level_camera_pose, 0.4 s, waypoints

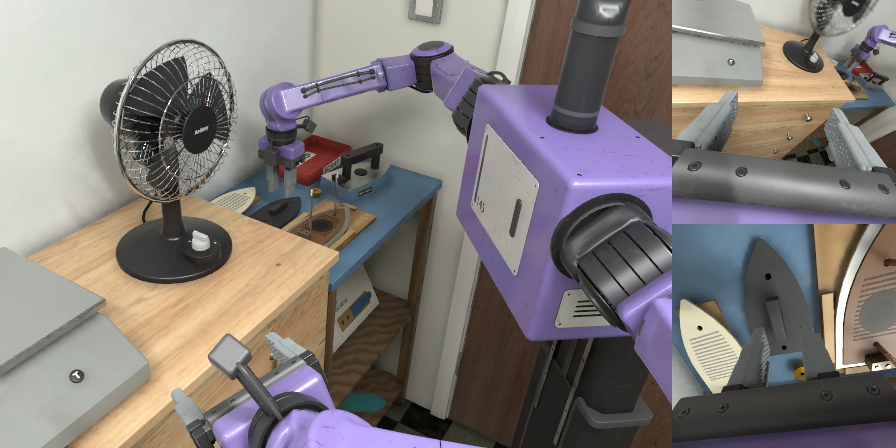R -88 701 1293, 1 100 2, 85 0 -52, 35. L -77 455 450, -46 36 81, 80 -22 56, 94. Base. Camera 775, 3 52 85, 100 -5 0
R478675573501600502585500448035 L481614363454536581580478556094 B500500500

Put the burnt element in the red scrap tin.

R486652550505599509585500448045 L481614362
